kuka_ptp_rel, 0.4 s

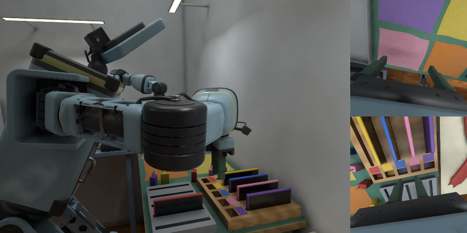R joints 110 50 -83 110 -94 92 -121, 482 -237 917, 1 1 -100, 1 -100 -1, 30. L joints 5 115 20 125 107 -74 42, 387 373 983, 0 0 -100, 0 -100 0, 110. Torso joints 407. Base. Camera 242 -774 1176, 20 97 -13, 98 -20 -3

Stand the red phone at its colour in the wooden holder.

R: PTP_REL {A1 -0.98, A2 9.98, A3 -0.08, A4 17.16, A5 0.31, A6 -0.63, A7 7.24}
